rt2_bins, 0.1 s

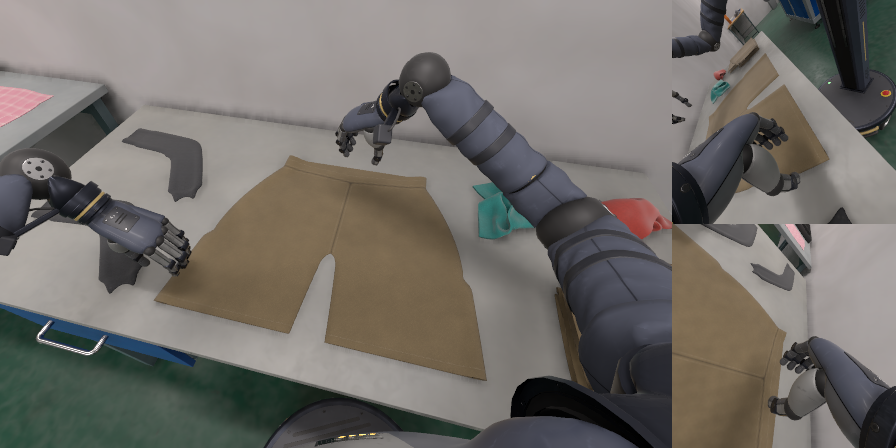R 608 -173 952, 14 -14 -98, 68 74 -1, 51, tips 15 14 124, 21 80 126, 4 80 125, -12 81 122, -27 83 109. L 466 253 874, 1 0 -100, 42 91 1, 52, tips 15 -14 124, 21 -80 126, 4 -81 125, -12 -81 122, -27 -83 109. Base. Head -12 52. Camera 124 -16 1357, 60 -13 -79, -21 -98 0

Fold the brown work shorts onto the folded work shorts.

0 139 138 122 128 126 129 117 128 128 128 128 128 128 128 128 128 128 128 128 128 128 128 128 127 127 128 128 128 116 128 128 128 128 128 128 128 128 128 128 128 128 128 128 128 128 128 128 128 128
